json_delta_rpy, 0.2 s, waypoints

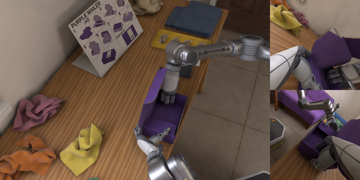R 676 -95 803, 2 -10 -99, -15 98 -11, 4, tips 17 42 132, 24 62 134, 7 63 133, -11 62 130. L 677 95 839, 0 -99 -14, -97 -4 26, 103, tips 9 10 132, 24 -106 137, 7 -113 135, -11 -113 131. Base. Camera 460 696 1832, 29 -57 -77, -90 -44 -1

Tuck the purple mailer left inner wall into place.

{"right": {"position": {"x": 0.4, "y": 0.7, "z": -7.7}, "rotation": {"roll": -0.1, "pitch": 0.2, "yaw": 0.0}, "grip": 0.00, "thumb": {"thumb_x": -5.0, "thumb_y": 11.0, "thumb_z": -3.0}, "index": {"index_x": -1.0, "index_y": -7.0, "index_z": -2.0}, "middle": {"middle_x": 0.0, "middle_y": 0.9, "middle_z": -0.2}, "ring": {"ring_x": 0.0, "ring_y": -0.4, "ring_z": -0.3}}, "left": {"position": {"x": 0.1, "y": -0.1, "z": -9.5}, "rotation": {"roll": -0.5, "pitch": -2.0, "yaw": 0.1}, "grip": 0.94, "thumb": {"thumb_x": 0.9, "thumb_y": -3.3, "thumb_z": 0.9}, "index": {"index_x": -0.8, "index_y": 3.3, "index_z": 0.3}, "middle": {"middle_x": 0.0, "middle_y": 0.5, "middle_z": -0.3}}, "base": {"forward": 0.0, "left": 0.1, "turn_left": 0.0}}
